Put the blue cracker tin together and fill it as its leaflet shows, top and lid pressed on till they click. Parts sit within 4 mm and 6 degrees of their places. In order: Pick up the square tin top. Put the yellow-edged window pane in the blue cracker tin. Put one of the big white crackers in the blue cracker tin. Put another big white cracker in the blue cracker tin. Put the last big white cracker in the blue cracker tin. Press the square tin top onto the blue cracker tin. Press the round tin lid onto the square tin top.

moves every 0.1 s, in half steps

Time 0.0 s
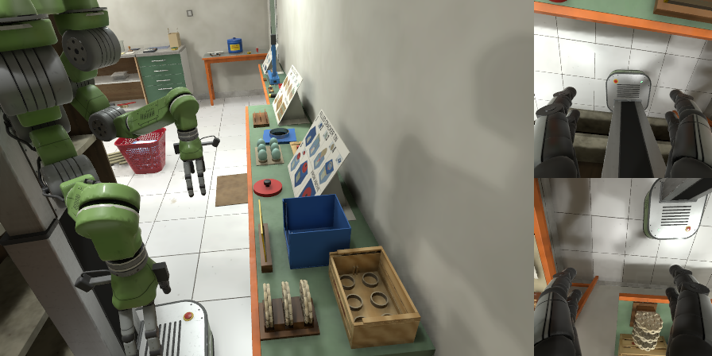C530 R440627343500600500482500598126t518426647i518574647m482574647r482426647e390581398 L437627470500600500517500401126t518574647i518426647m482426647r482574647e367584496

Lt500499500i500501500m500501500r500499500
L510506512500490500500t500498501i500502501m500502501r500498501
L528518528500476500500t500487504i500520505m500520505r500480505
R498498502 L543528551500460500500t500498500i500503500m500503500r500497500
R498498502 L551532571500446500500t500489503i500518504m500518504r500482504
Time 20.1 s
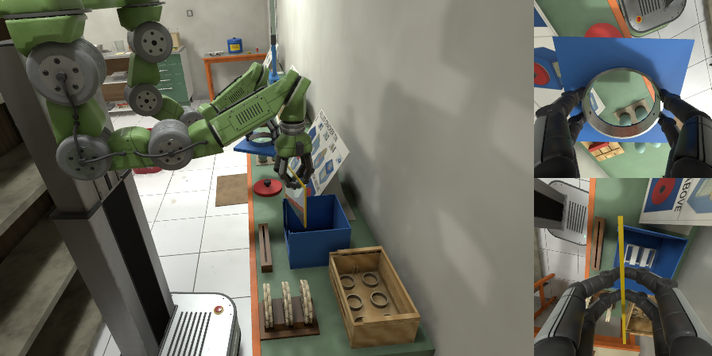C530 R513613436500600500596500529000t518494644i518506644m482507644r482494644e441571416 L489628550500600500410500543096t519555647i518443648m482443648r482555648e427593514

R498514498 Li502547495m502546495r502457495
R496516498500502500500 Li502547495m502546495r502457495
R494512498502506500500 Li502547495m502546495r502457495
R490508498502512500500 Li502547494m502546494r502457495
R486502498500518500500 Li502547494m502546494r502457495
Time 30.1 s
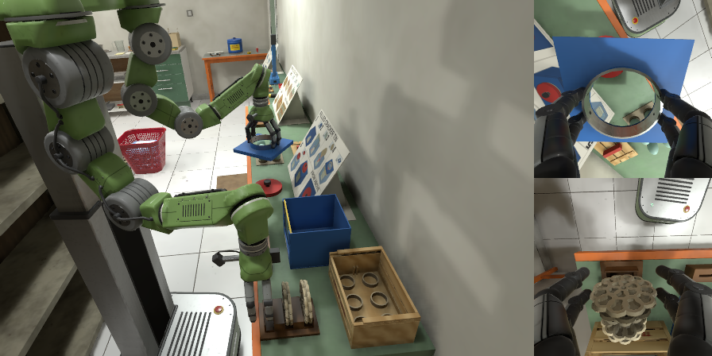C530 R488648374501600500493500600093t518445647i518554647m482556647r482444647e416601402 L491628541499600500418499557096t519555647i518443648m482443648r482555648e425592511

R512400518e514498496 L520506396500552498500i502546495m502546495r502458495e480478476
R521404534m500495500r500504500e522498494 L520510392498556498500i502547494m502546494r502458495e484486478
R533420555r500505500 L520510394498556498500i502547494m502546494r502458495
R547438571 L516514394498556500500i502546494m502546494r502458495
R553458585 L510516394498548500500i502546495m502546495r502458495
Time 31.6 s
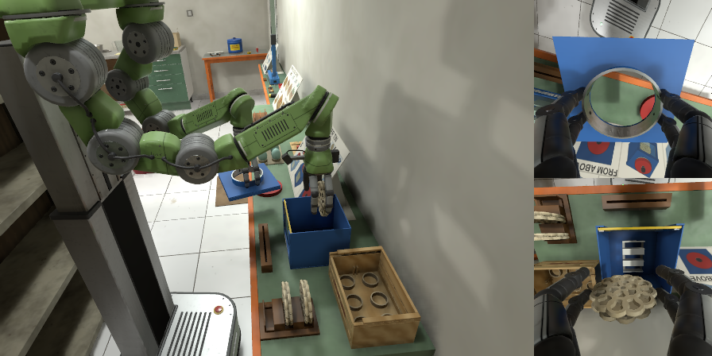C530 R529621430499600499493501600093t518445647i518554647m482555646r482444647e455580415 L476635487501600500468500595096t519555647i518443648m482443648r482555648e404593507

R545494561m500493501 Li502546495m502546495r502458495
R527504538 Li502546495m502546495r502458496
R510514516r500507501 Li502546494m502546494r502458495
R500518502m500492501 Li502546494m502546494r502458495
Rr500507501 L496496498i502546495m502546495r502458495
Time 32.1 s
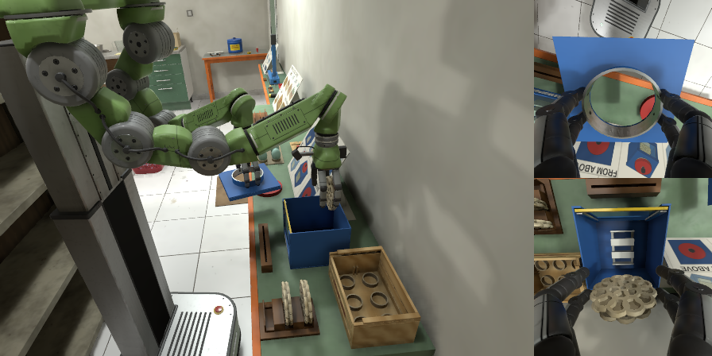C530 R535623437500600500493500600093t518445647i518554647m482556647r482444646e461578420 L476635487500600500468501595096t519555647i518443648m482443648r482555648e404593507

R498502498r500508501 Li502546495m502546495r502458495
Li502546495m502546495r502458496
Li502546494m502546494r502458495
Rm500492501 Li502546494m502546494r502458495
Li502546495m502546495r502458495
Rr500509501 L496500500i502546495m502546495r502458495
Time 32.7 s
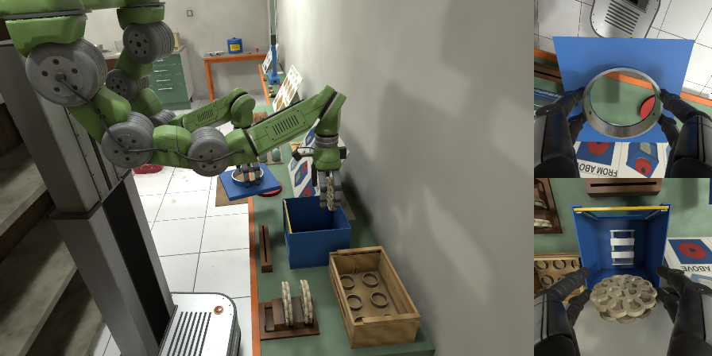C530 R535623437500600500493500600093t518445647i518554647m482556647r482445646e461578420 L476635487500600500468500595096t519555647i518443648m482443648r482555648e404593507

Rm500491500 Li502546495m502546495r502458496
Li502546494m502546494r502458495
Li502546494m502546494r502458495
Li502546495m502546495r502458495
R498502500m500491501 Li502546495m502546495r502458495
R498522498500502502500 L498498500i502546495m502546495r502458496
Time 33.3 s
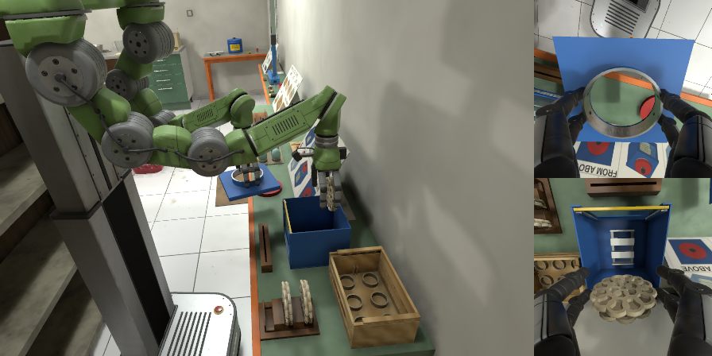C530 R535624437500600500493500600093t518445647i518554647m482555646r482445647e461578420 L476635487500600500468500595096t519555647i518443648m482443648r482555648e404593507

R498544498 Li502546494m502546494r502458495
R498570498m500490501r500510501 Li502546494m502546494r502458495
R500582498 Li502546495m502546495r502458495
R498586498 Li502546495m502546495r502458495
R498578498 Li502546495m502546495r502458496
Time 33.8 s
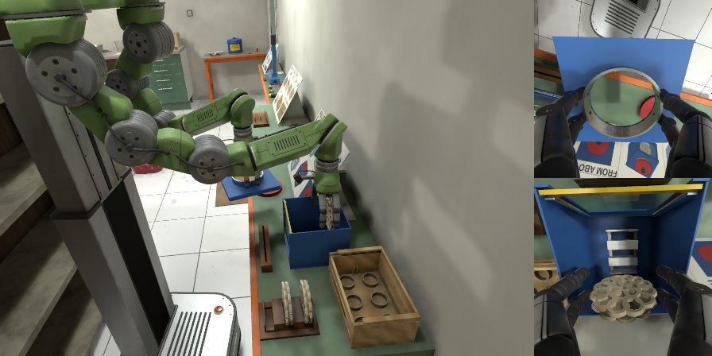C530 R535641437499600500494500600093t518445647i518554647m482555646r482445647e461583419 L476635488500600500468500595096t519555647i518443648m482443648r482555648e404593507

R496564500r500510500 Li502546494m502546494r502458495
R498548500 Li502546494m502546494r502458495
R498538500 Li502546495m502546495r502458495
R498536498m500489501 Li502546495m502546495r502458495
R496536498r500510501 Li502546495m502546495r502458496
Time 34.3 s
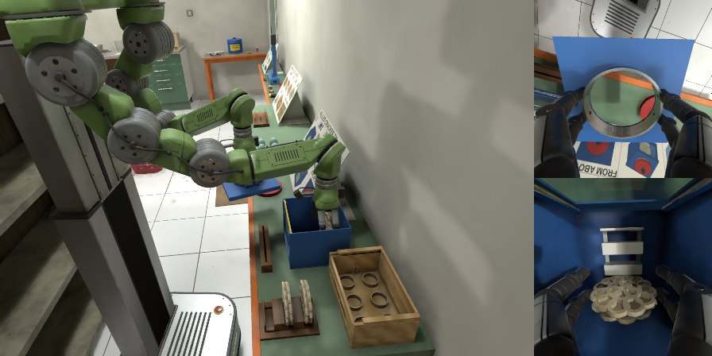C530 R535655437499600500494500600093t518445647i518554647m482556646r482445646e460586419 L476635488500600500468500595096t519555647i518443648m482443648r482555648e404593507

R498530500t500497500i500503500m500492501r500507501 Li502546494m502546494r502458495
R498516500t500493500i500508500m500497502r500502502 Li502546494m502546494r502458495
R498506500t500493500m500498502r500501502 Li502546495m502546495r502458495
Ri500505500m500499502r500500502 Li502546495m502546495r502458495
Rm500500501r500499501 Li502546495m502546495r502459496
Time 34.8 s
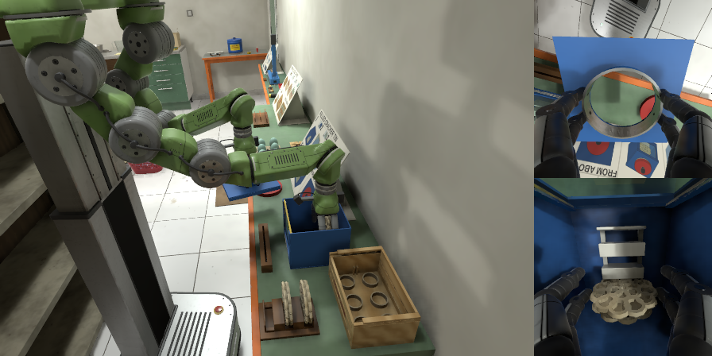C530 R535659437499600500494500600108t518438647i518562647m482557648r482444648e461586419 L476635488500600500468501595096t519555647i518443648m482443648r482555648e404593507

Rm500501500r500498500 Li502546494m502546494r502458495
Rm500502500r500496499 Li502546494m502546494r502458495
Rm500503499r500496499 Li502546495m502546495r502458495
Rm500504499r500496499 Li502546495m502546495r502458495
Li502546495m502546495r502459496
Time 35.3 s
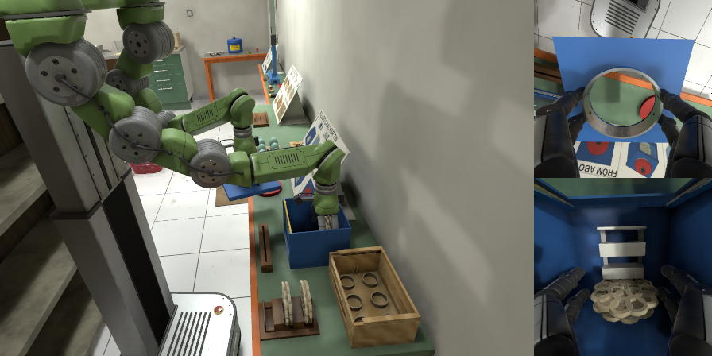C530 R535659437499600500494500600108t518438647i518562647m482560647r482439647e461586419 L476635488500600500468500595096t519555647i518443648m482443648r482555648e404593507

Li502546494m502546494r502458495
Li502546494m502546494r502458495
Li502546495m502546495r502458495
R498494498 Li502546495m502546495r502459495
R498472498 Li502546495m502546495r502459496
R498446500 Li502546494m502546494r502459495
R496418500 Li502546494m502546494r502458495
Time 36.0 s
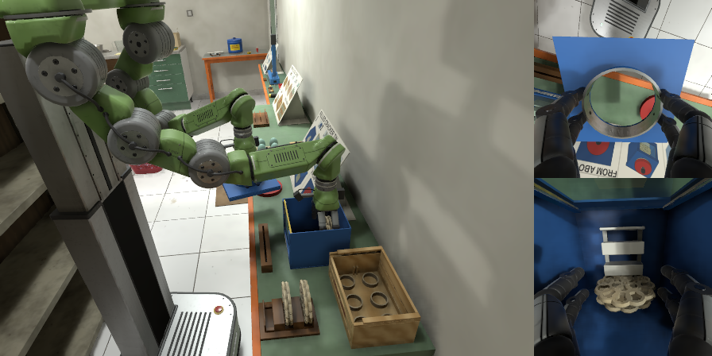C530 R535653437500600500494500600108t518438647i518562647m482561647r482438647e460586419 L476635488500600500468500595096t519555647i518443648m482443648r482555648e404593507

R494404498t500498500i500502500m500503500r500497500 Li502546494m502546494r502458495
R488408482i500503500 Li502546495m502546495r502459495
R479428462t500498500i500502500 Li502546495m502545495r502459496
R463458435 Li502546495m502545495r502459496
R451478415 Li502546495m502546495r502459496
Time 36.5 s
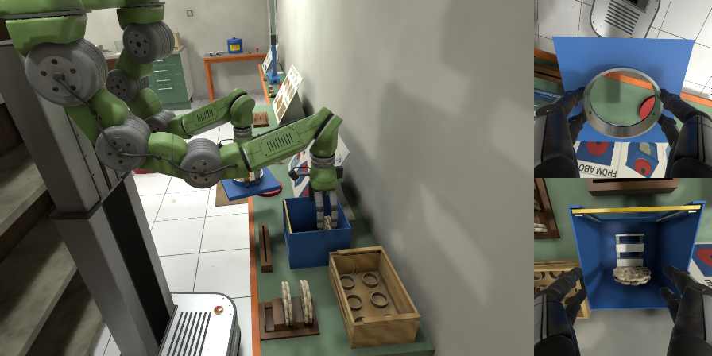C530 R531634430501600500494500600113t518436647i518564647m482564647r482436647e456585416 L476635488500600499468501595096t519555647i518443648m482443648r482555648e404593507

R444488403e451528459 Li502546495m502546495r502458495
R444490403e453528461 Li502546495m502546495r502458495
R444494403 Li502546494m502546494r502458495
R444496405 Li502546494m502546494r502458495
R444500405 Li502546494m502546494r502458495
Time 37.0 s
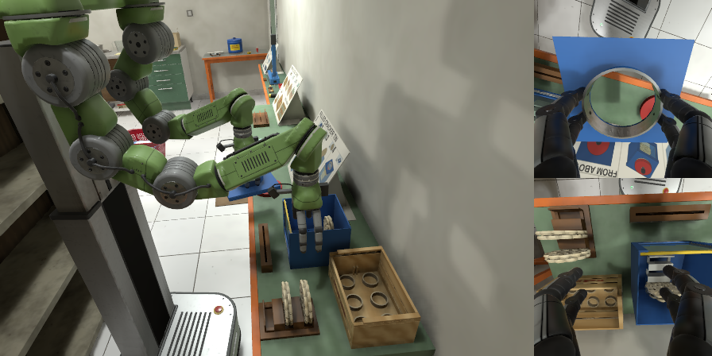C530 R517632406500600500494500600113t518435647i518564647m482564647r482436647e443591406 L476635487500600500468501595096t519555647i518443648m482443648r482555648e404593507

R444504403 Li502546495m502546495r502459495
R444508403500500500500 Li502546495m502546495r502459495
R446508405 Li502546495m502545495r503459496
R449510409 Li502546495m503546495r503459496
R455512419 Li502546494m503546494r503459495
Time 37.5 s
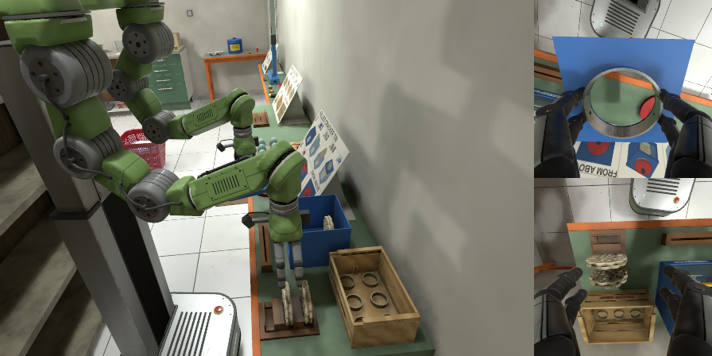C530 R503634382501600501494499600113t518435647i518564647m482564647r482436647e432595399 L476635487500600500468500595096t519555647i518443648m482443648r482555648e404593507

R469520445 Li502546495m503546495r503458495
R484522472 Li502546494m503546494r503458495
R494516492 Li503546494m503546494r503459495
R498506498498498500500 Li503546494m503546494r503459495
Li503546495m503546495r503459496
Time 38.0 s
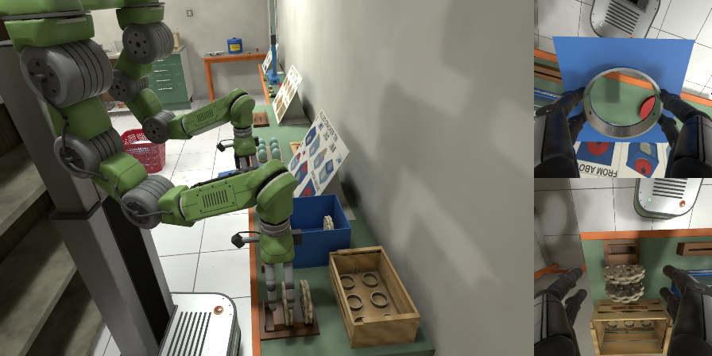C530 R499638374500600501493499600113t518435647i518564647m482564647r482436647e429597398 L476635487500600500468500595096t519555647i518443648m482443648r482555648e404593507

Li503546495m503545495r503459496
Li503545495m503545495r503459496
Li503546495m503546495r503459495
R498498502 Li503546495m503546495r503458495
R498498504 Li503546494m503546494r503459495
Li503546494m503546494r503459495
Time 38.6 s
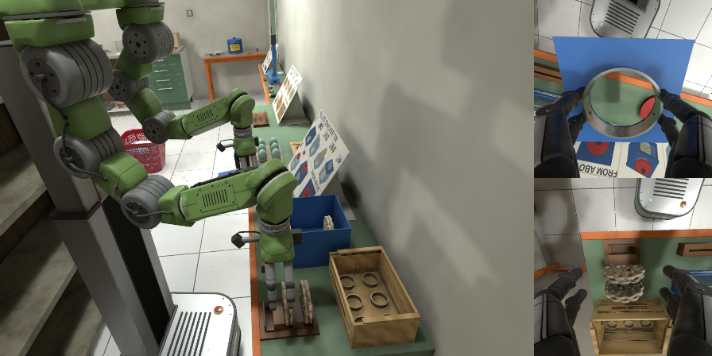C530 R499638374500600500493500600113t518435647i518564647m482564647r482436647e429597398 L476635487500600500468500595096t519555647i518443648m482443648r482555648e404593507

Li503546494m503546494r503459495
Li503546495m503546495r503459496
R498498500 Li503546495m503545495r503459496
R498508500 Li503545495m503545495r503459496
R498526502 Li503546495m503546495r503459495
R498546502 Li503546495m503546495r503459495
R496558502 Li503546494m503546494r503459495
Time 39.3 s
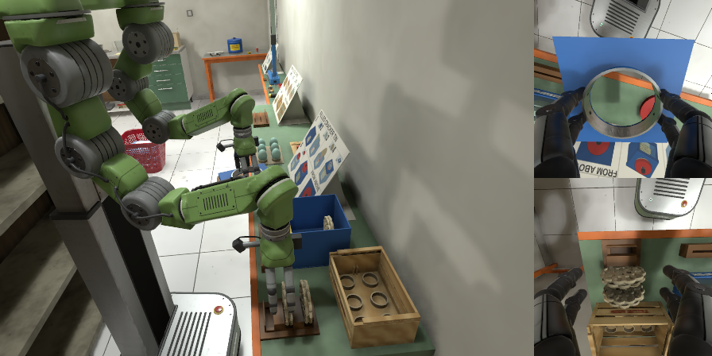C530 R499643374500600500493500600113t518435647i518564647m482564647r482436647e428599398 L476635487500600500468500595096t519555647i518443648m482443648r482555648e404593507

R498558500t500503500i500499500 Li503546494m503546494r503459495
R498552500t500507501i500493501m500494501r500506501 Li503546494m503546494r503459495
R498542500t500502500i500498500m500499500r500501500 Li503546495m503545495r503459496
R498532500t500502500i500497500m500498500r500503500 Li503546495m503545495r503459496
R498522500t500505500i500491501m500492501r500508501 Li503545495m503545495r503459496
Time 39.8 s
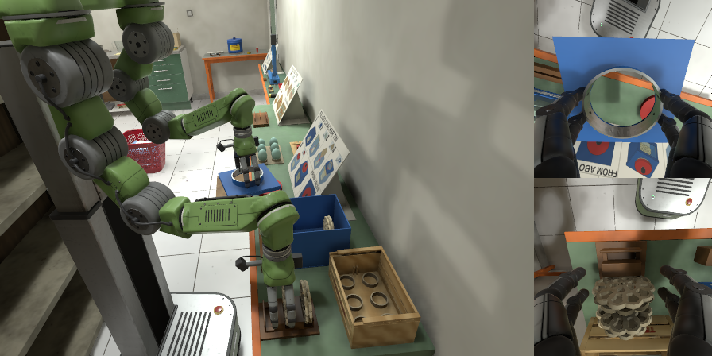C530 R499655374500600500493500600105t518440647i518561647m482561648r482438647e427602399 L476635487500600500468500595096t519555647i518443648m482443648r482555648e404593507

Rt500499500i500498500m500499500r500501500 Li503546495m503546495r503459495
Rt500497500i500503500m500502499r500498499 Li503546495m503546495r503459495
Ri500506499 Li503546494m503546494r503459495
Rt500504500i500497499m500498499r500502499 Li503546494m503546494r503459495
Rt500506500i500497500 Li503546494m503546494r503459495
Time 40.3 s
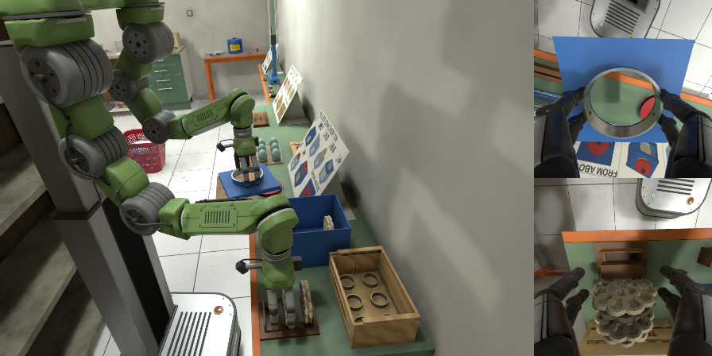C530 R499657374500600500493500600105t518439647i518560647m482561647r482439647e426603399 L476635487500600500468500595096t519555647i518443648m482443648r482555648e404593507

Rt500506500i500496500m500496500r500505500 Li503546495m503545495r503459496
Rt500501500m500499500r500501500 Li503545495m503545495r503459496
Rt500503500i500493500m500494501r500506501 Li503545495m503545495r503459496
Rt500507500i500486500m500487501r500513501 Li503546495m503546495r503459495
Rt500512500i500481500m500481501r500519501 Li503546495m503546495r503459495
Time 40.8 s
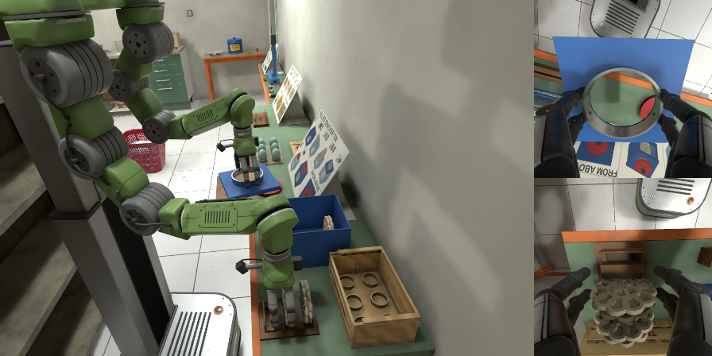C530 R499657374500600500493500600083t518449647i518548647m482556647r482445647e426603399 L476635487500600500468500595096t519555647i518443648m482443648r482555648e404593507

Li503546494m503546494r503459495
Rt500494500i500510500m500499500r500501500 Li503546494m503546494r503459495
Li503546494m503546494r503459495
Rm500499499 Li503546495m503545495r503459496
Ri500506499 Li503545495m503545495r503459496
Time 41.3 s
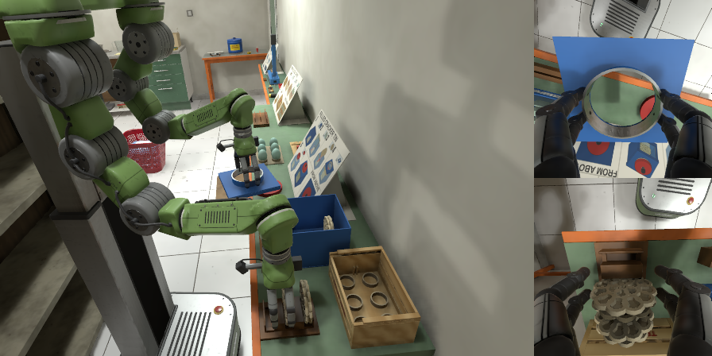C530 R499657374500600500493500600092t518445647i518553647m482556646r482444647e426603399 L476635487500600500468500595096t519555647i518443648m482443648r482555648e404593507

Rr500502500 Lt499467498i503545495m503545495r503459496
R498486502m500497500 Li503546495m503546495r503459495
R498462502r500503500 Li503546495m503546495r503459495
R498432504m500496501 Lt499466497i503547494m503547494r503458495
R500408512 Lt499465497i503548494m503548494r503457495
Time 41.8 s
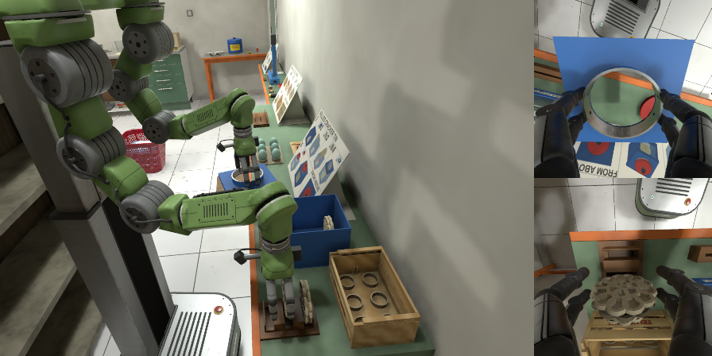C530 R499648375501600500493500600094t518445647i518555647m482556646r482444646e427601399 L476635487500600500468500595096t518555647i518443648m482443648r482555648e404593507

R504400526r500504500 Lt499464496i503549493m503549493r503456494
R511402542 Li503549493m503549493r503455494
R519416558m500496501 Li503549493m503549493r503455494
R529432574m500495501r500504500 Li503549493m503549493r503456494
R537450589m500495500 Lt499464497i503549494m503549494r503456494
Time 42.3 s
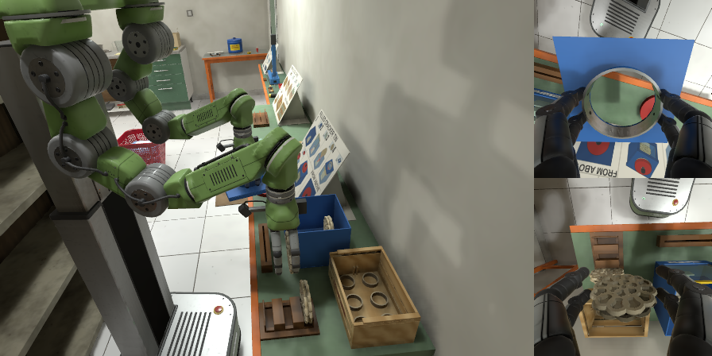C530 R504627388501600499493501600094t518445647i518555647m482556647r482444646e431591401 L476635487500600500468500595096t518555647i518443648m482443648r482555648e404593507

R540464595m500494500r500505500 Li503548494m503548494r503456494
R540476599 Li503548494m503548494r503456495
R540484601 Li503549493m503548493r503456494
R540486601r500506501 Li503549493m503549493r503456494
R540488601 Li503549493m503549493r503456494
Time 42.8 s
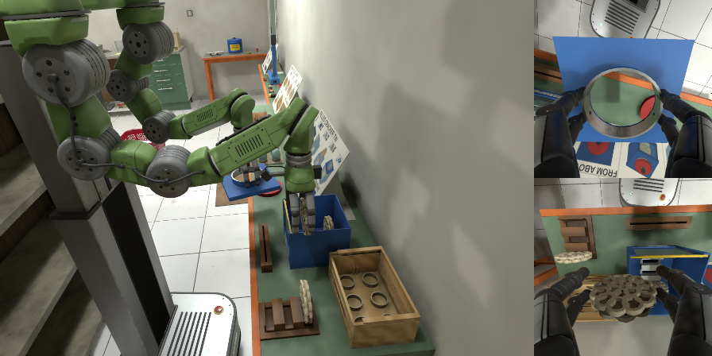C530 R515622414500600499493501600094t518445647i518555647m482556646r482444646e441584408 L476635487500600500468500595096t518555647i518443648m482443648r482555648e404593507

R538490599 Li503549493m503549493r503456494
R538490597m500494501 Li503549493m503549493r503456494
R533492585r500507501 Li503549493m503549493r503456494
R527492568 Li503549493m503549493r503456494
R515502544m500493501 Li503549493m503548493r503456494
